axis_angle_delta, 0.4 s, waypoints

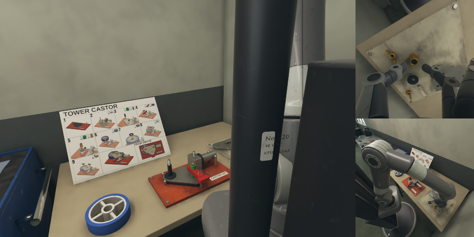R 481 -186 76, 1 5 -100, 12 99 5, 34, tips 0 -29 176, 30 124 157, 0 28 178, -30 125 157. Base. Camera -244 256 435, 95 -7 -31, -9 -99 -6

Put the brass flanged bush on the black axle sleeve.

position: 0.0 -0.1 -4.0; rotation: -0.20 -0.50 -0.84 0.1; gripper: 3.4; thumb: 0.0 0.0 0.0; index: 0.0 0.0 0.0; middle: 0.0 0.0 0.0; ring: 0.0 0.0 0.0
base: 0.0 0.0 0.0
